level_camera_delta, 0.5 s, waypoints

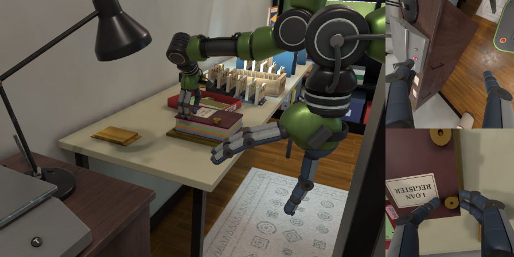R 6 397 1084, 0 100 -1, -50 0 -87, 36, tips 0 -27 145, 12 26 146, -12 26 147. L 109 273 448, -59 81 6, 81 59 -6, 126, tips 0 75 145, 12 -74 147, -12 -74 147. Base. Camera 1286, 1 39 92, 100 -3 0

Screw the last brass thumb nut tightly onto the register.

R500500501501493501499t500500500i500501500m500500500 L500500500 B500500500
